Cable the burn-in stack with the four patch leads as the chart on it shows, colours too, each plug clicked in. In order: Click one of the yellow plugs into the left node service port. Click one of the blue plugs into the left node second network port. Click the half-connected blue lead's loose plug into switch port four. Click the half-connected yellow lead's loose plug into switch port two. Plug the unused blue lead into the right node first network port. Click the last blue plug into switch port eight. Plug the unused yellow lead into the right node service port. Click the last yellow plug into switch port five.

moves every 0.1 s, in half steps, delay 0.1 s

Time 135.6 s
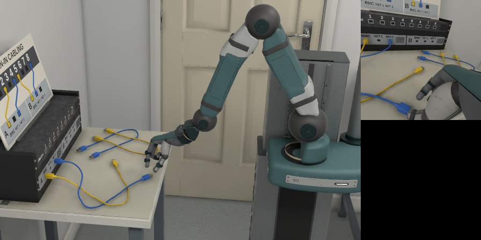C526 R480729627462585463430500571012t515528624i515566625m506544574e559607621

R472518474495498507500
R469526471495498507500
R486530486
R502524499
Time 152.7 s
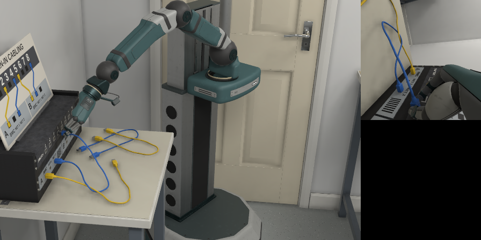C526 R410706640437578503494499400003t515534624i516558625m507546562e498630727

R497500497498500501500
R497500497496502501500
R499500498491502502500
R499502498490502503500
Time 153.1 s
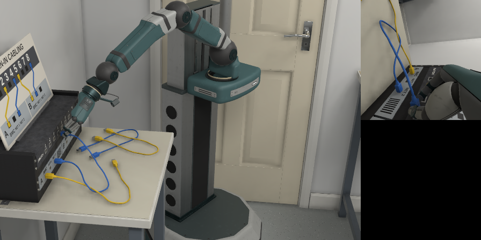C526 R410706639437577502493497400003t516534624i516558625m507546562e498631727

R500502500493502503500
R498500501496502501500
R497498503500500500500
R497496505506498498500t501519493i504480492
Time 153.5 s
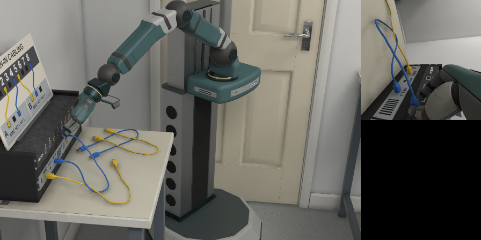C526 R410706639435576499491492401003t517534624i516558625m507546562e498630727

R497496505512496496500t501523491i504476489
R495496504518494493500t502527488i504472486
R496498501518494493500t502531486i501469483
R494500499512496496500t503534483i503466480
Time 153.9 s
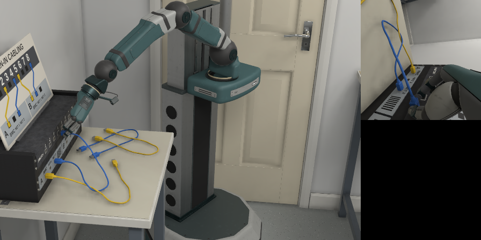C526 R409706640438578505494502400003t516534624i519558625m507546562e498631727

R493502501497502500500t504536482i506464479
R493502501482508507500
R491502502485506507500
R495500504498500501500i507465479
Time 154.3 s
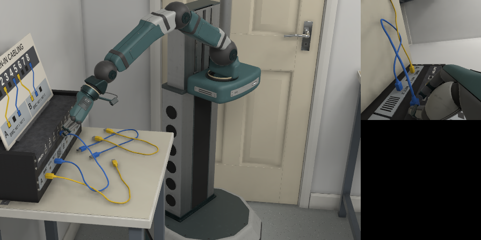C526 R409706640437578504493499400002t516534624i516557625m507546562e498632727

hold
R497500503502500499500
hold
hold
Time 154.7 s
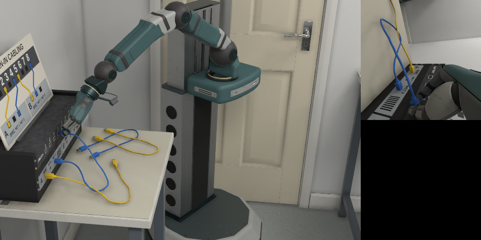C526 R409706640437578504493499400002t516534624i516557625m507546562e498631727

Rt502525490i504476488
R498500501t501506498i501494498
Rt500498500i500501500
Rt500496500i499503500
Rt500496500i499504500
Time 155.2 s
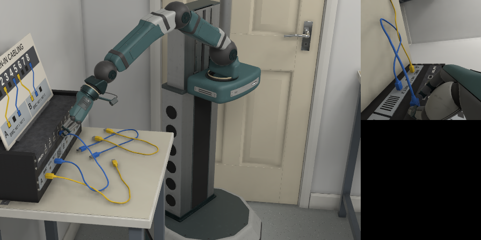C526 R409706640437578503493499400005t516532624i517559625m507546562e497631727

R501500502t500497500
R513502500500498500500
R523502500
R528502500500496500500
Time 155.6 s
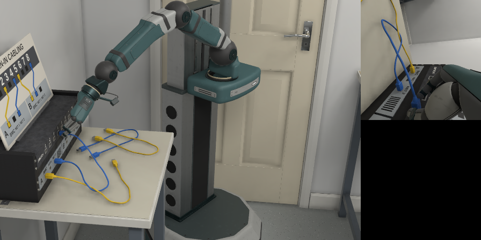C526 R409706640437578503493499400010t516529624i516563625m507546562e498631727

R527502499
R516502500m500500501
Rm500499505
R500500500t499500500i499501500m500498507
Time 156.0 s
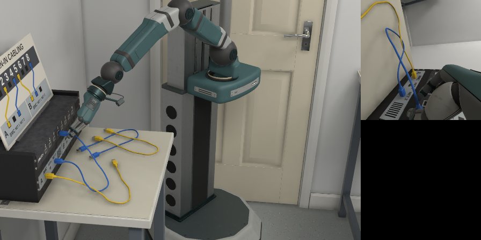C526 R414707640437578502495499400010t516529624i516563625m507546563e500628728

Rm499498508
Rt499504500i500495500m499499508
hold
hold
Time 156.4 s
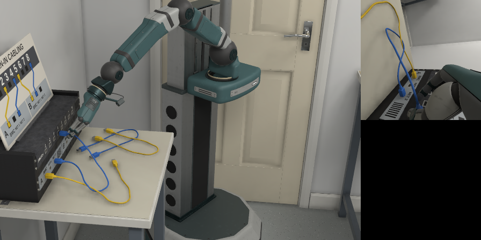C526 R415707640437578502495499400007t515531624i515562626m506543572e500628728

Rt500503500i501494500
Rt500503500i501494500
Rt500503500i501494500
Rt500503500i501494499
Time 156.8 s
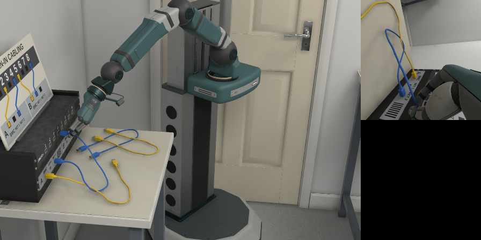C526 R415707640437578502495499400000t515534624i516556626m506543574e500628728

Rt500504501i501494499
Rt500504500i501494498
Rt500505500
Rt499506499i500494498
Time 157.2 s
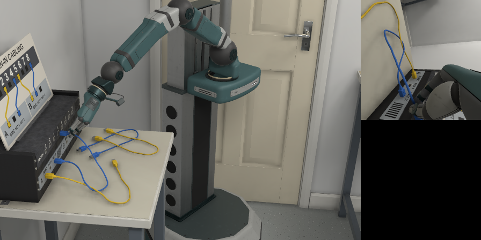C526 R415707640437578502495499400000t516537625i517553626m506543574e500628728

R497500500t500505498
R494500499t500509497i501489497m500500497
R490500500t501513495i503485494
R487498500m500500497
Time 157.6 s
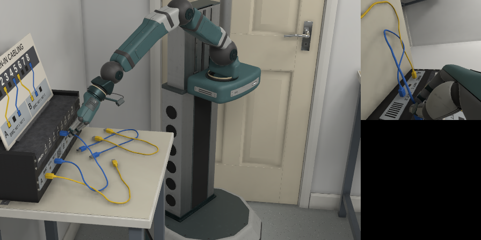C526 R414707640437578502495499400000t516538625i516552626m506543573e500628727

R486498501500502500500i502487495m500500497
R484500503m501500497
R483500504m501500497
R480500503m500500497
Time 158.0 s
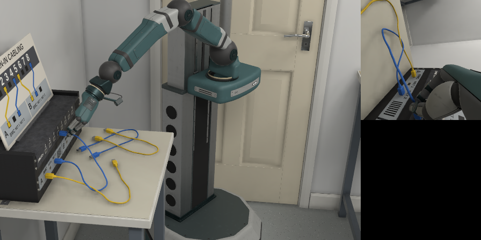C526 R413706640437578503494499400000t517540624i517551625m506543569e499629727

R478500502500502500500m500500497
R477498500m500500497
R478498502m500500497
R477500503
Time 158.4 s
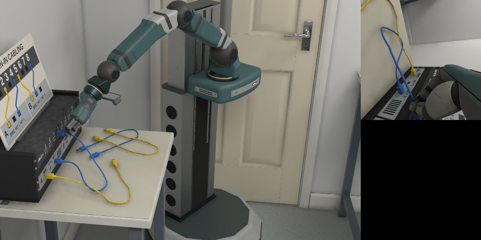C526 R412706640438578504494500400000t518540624i517550625m507544565e499630727

Rm500501498
R477498503
hold
Rm500501499
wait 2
R474498503
R473498501
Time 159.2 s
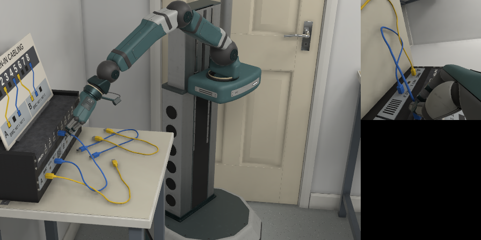C526 R412706640438578504493500400000t518540624i517550625m506545562e498631727

R474500500
R474504503
R475504507
R475502507
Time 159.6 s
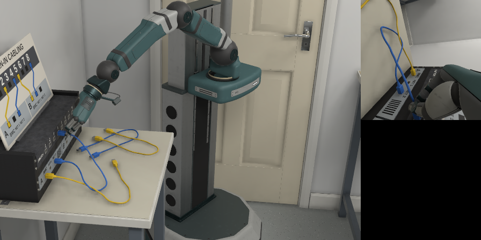C526 R411706639438578504493500400000t519539624i517549625m506545562e498631727

R475500507
hold
hold
R475502504
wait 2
R480502503t498510497i502492497m500500501
R485502504t497501499i500501500m500499505
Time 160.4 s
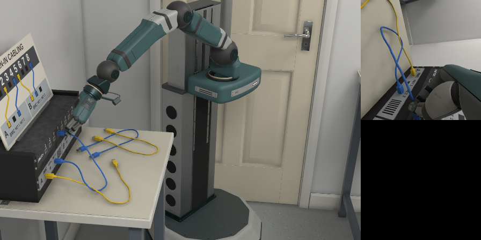C526 R412706639438578504493500400000t519539624i517549625m506545562e498631727

R490502503t496492500i498514501m500498508
R494502502500500503500t496489500i498516500m500499507
R494500502t495490500i497517500m500500506
R507492499500498500500t497492500i498512499m500500502
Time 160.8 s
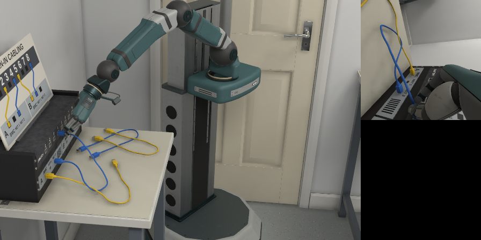C526 R411706640437578503493499400002t517534624i516558625m507544569e498630727

R532468498t499497500i499504500m500500502
R553448499498498494500t501500500i500499500m500500502
R561456502495508481500t501501500
R563476508494520467500
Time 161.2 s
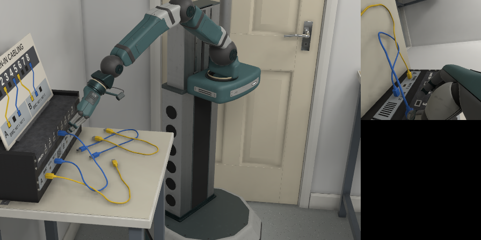C526 R417700640438579502495498400014t515527624i515568625m507544572e503625729

R559494509493528459500m500500501
R556498512492532458500i500499500
R556502512493534459500
R552502510494532464500
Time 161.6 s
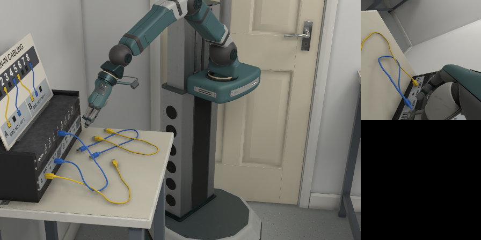C526 R429697642459591506479497402012t515528624i515566625m507544574e508620732

R532502505498520478500
hold
hold
hold
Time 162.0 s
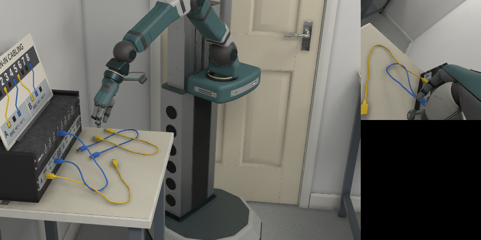C526 R439698644481598508460500408012t515528624i515566625m507544574e509618733

R500500500500500500500 B501500499
B510500492
B524500480
B536499471
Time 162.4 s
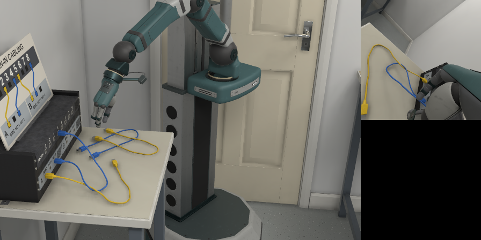C526 R438698644481598508460500408012t515528624i515566625m507544574e510618732

R503500497 B538499470
B528499478
R497500503 B512500491
hold
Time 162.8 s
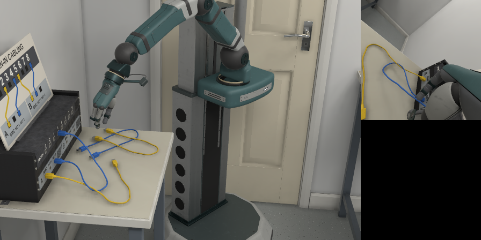C526 R439698641482598510452500412012t515528624i515566625m507544574e517618724

hold
hold
hold
hold
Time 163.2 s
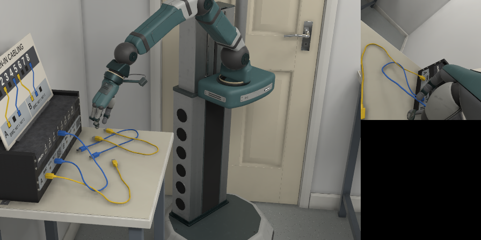C526 R438698642482598510452500412012t515528624i515566625m507544574e517618724

R501502502499502498500
R505516506490518490500
R510532512479534484500
R513540516475540482500
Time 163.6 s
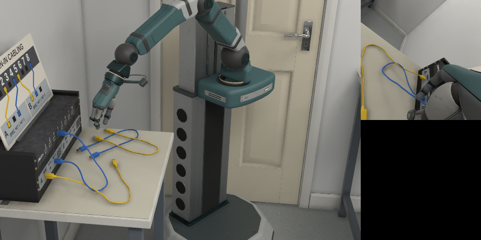C526 R439699642483598509450500413012t515528624i515566625m507544574e517618724

R513540516475540479500
R513540516475540479500
R514542517474540480500
R514542517474540480500
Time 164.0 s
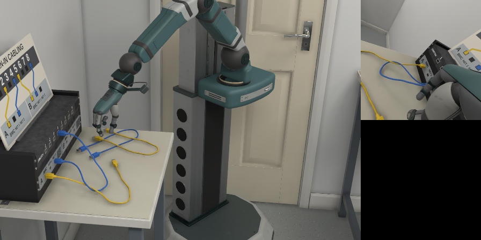C526 R442707644499600494426495433012t515528624i515566625m507544574e517617726

R514544517475540479500
R511554517478534482500
R508560514484526487500
R505558506491514492500
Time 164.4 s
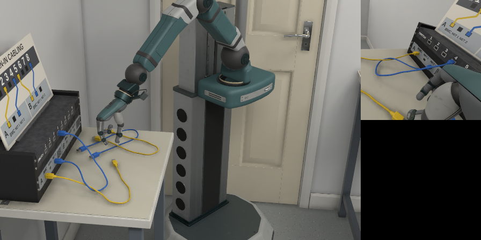C526 R446719648510595472408498461012t515528624i515566625m507544574e516617726

R501552502
R500530500
hold
hold
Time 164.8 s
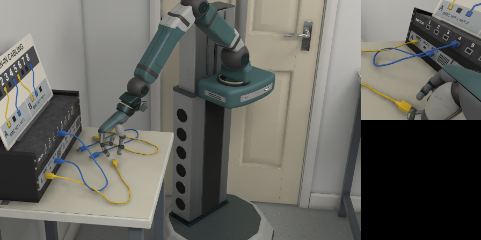C526 R446729648512594467406500467012t515528624i515566625m507544574e513621723

hold
R505512481500496500500
R510522464500492500500
R506528475
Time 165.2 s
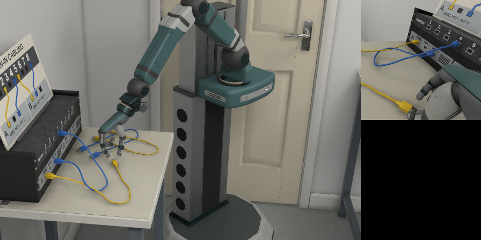C526 R447730647512594468406500466012t515528624i515566625m507544574e513622722

R502526496500498500500
R500516503
hold
R500500500500500500500
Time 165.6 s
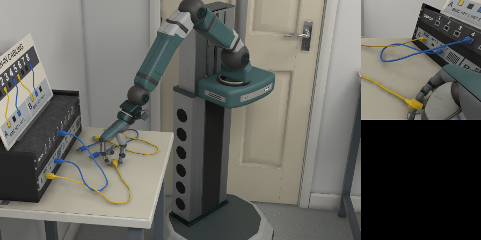C526 R447735644512594468407500464012t515528624i515566625m507544574e511625719

hold
Rt500504500i500496500
hold
Ri500496500
Rt500503500i501496500
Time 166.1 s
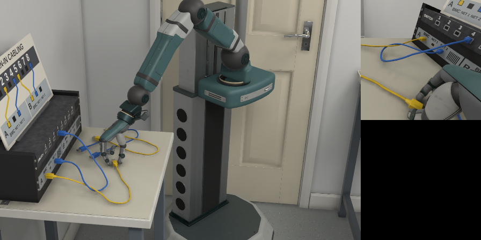C526 R447735644512594468407500464008t515530624i515563625m507544574e511625719

Rt500503500i501496500
Rt500503500i501496500
Rt499500500i500499500
Rt500504499i500496499m500500499
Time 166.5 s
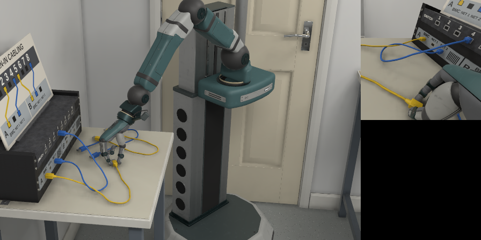C526 R447735644512594468407500464005t515532624i516560626m507544574e511625719

Rt501508498i501492497m500500497
Rt501510497i501490496
Rm500500497
Rt501511497m500500497
Rt501510497m500500497
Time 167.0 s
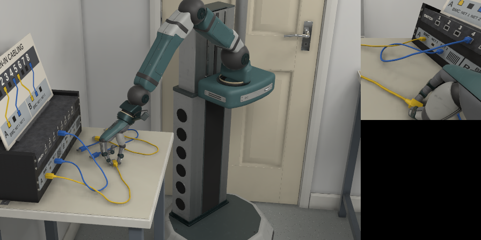C526 R447735644512594468407500464003t515533624i516558625m507544571e511625719

Ri502491497m500500497
hold
Rm500500497
hold
hold
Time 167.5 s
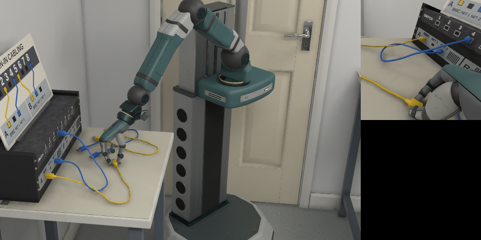C526 R447735644512594468407500464003t515534624i517559625m507544567e511625719

R502500496516480507500t501508498i501492498m500500497
R502498493530460515500t501507498i500493498
R502500493533452519500t500506498m500501498
R502500493530450522500i500494498
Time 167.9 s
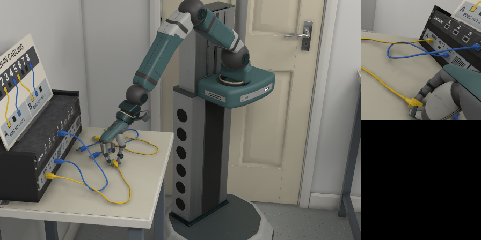C526 R448735644511597477411500455003t516534624i517559625m507544565e511626718

R505500493527448524500t500505499
R506502495527448527500m500500501
R507504497524448530500
R510502497519450531500i501494499m500500502
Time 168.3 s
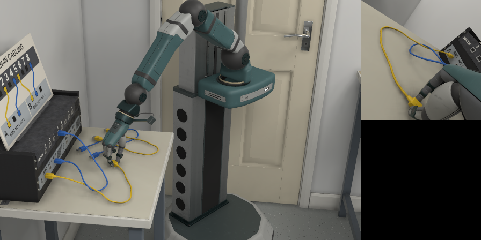C526 R448735643495600504438500421004t516534624i516560625m507545563e512627717

R510504500518452535500t498504499
R508506501516452536500
R508506501514454540500
R510508502509456544500t498503499
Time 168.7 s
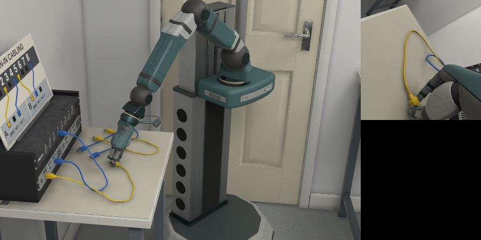C526 R448735643467594510471500404004t517534624i515561626m507545565e514626716

R511508504505460547500
R510510502504466546500
R507506502502478532500
hold
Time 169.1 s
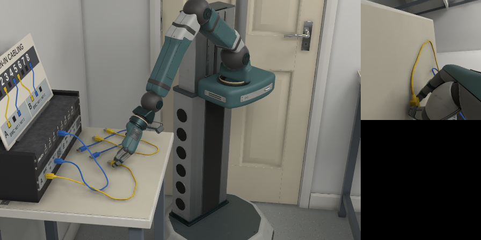C526 R449735643439579501498500400004t516534624i515560626m507545565e515625716

R500502500
R500502500
Rt499506498i501492497m499499501
Rt500513496i503485495
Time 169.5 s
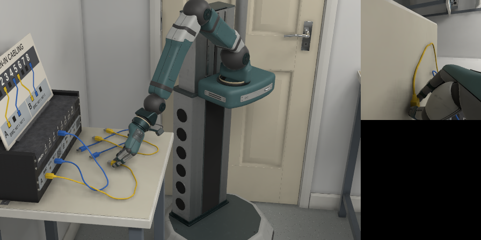C526 R449736643431573497505501400004t516533624i516560626m507545565e515625716

Rt501520493i504478491
R501496502t501521492i504478490m500501498
R501492502i504477490
R500480500t502521492
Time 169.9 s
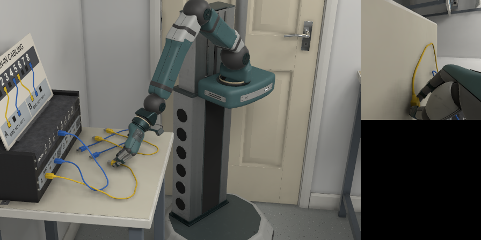C526 R449735643432573497505501400002t515534624i516559625m506544566e516625716

R499468498i503479491m500500498
R497440493t504521492
R495416484
R491410469498498501500t508520493
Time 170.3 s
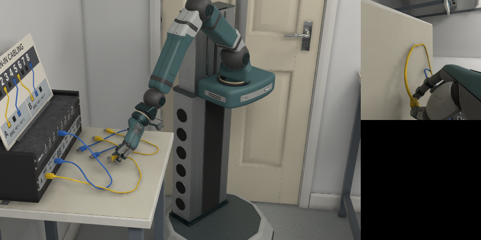C526 R449730643432573497505501400001t512535624i523557625m506545563e518621719

R482418453498496501500t511517494i492482491
R468430441498498501500t509516494i491486493
R454442440i493483492
R438462445498502501500t509519493i499479490
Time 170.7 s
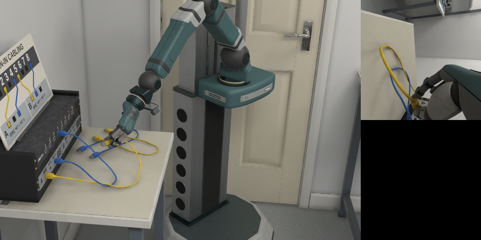C526 R445710633431572495507500400000t507537623i520557625m506545563e521618720

R423480452498504501500
R415496458498506501500i494483492
R415504468498506501500
R424508479498506501500
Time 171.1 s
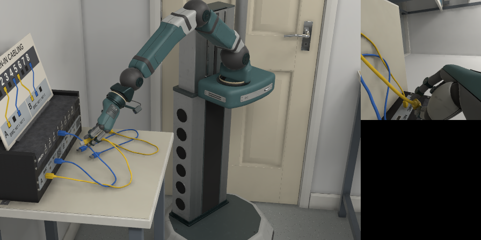C526 R429705622431572497504499400000t506539622i523555625m506545563e513628714

R436508490498506501500i497481491
R449508497
R463506502500504500500
R481502502500502500500i503478491
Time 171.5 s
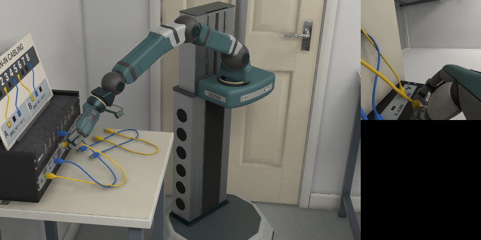C526 R415706619431572500499499400000t505538622i519557625m506545563e506640710

hold
R500500500t509521493
R500500500
hold
